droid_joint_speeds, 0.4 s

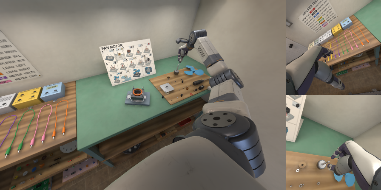R joints 47 71 -17 61 56 -74 9, 536 -724 160, 0 1 -100, 84 -54 0, 8, tips 15 30 125, 16 63 126, 6 44 75, -10 41 66, -21 39 59. L joints 89 97 -51 126 94 -89 31, 381 400 304, 0 0 -100, -100 0 0, 96, tips 15 12 123, 21 -106 124, 4 -106 125, -13 -107 122, -28 -104 102. Torso joints 618. Base. Camera 115 -47 530, 55 -40 -73, -59 -81 0

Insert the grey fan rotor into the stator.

[-0.02, -0.02, 0.00, -0.07, -0.04, 0.06, 0.02, 0.91, 0.000, 0.000, 0.000, 0.000, 0.000, 0.000, 0.000, 0.000, 0.000, 0.000, 0.000, 0.000, 0.000, 0.000, 0.000, 0.00, 0.00, 0.00, 0.00, 0.00, 0.00, 0.00, 0.00, 0.000, 0.000, 0.000, 0.000, 0.000, 0.000, 0.000, 0.000, 0.000, 0.000, 0.000, 0.000, 0.000, 0.000, 0.000, 0.000, 0.000, 0.000, 0.000]
